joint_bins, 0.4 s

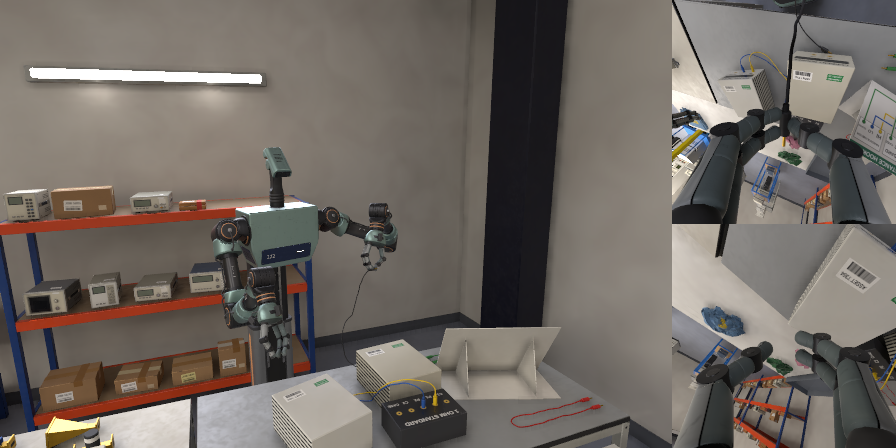R joints 23 3 114 -1 -104 -123, 586 -265 331, 53 -7 -84, -43 84 -34, 24, tips 0 -21 145, 12 20 146, -12 20 146. L joints 24 62 138 90 -100 -45, 398 247 456, 28 -36 -89, 20 93 -31, 6, tips 0 13 144, 12 -10 146, -12 -10 146. Torso joints 916. Base. Camera 1623 -702 939, -83 53 -19, 54 84 -2

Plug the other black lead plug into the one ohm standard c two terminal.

128 128 128 128 128 128 49 128 128 128 128 128 128 128 128 128 190 139 107 177 139 73 0 128 128 128 128 128 128 128 128 128 128 128 128 128
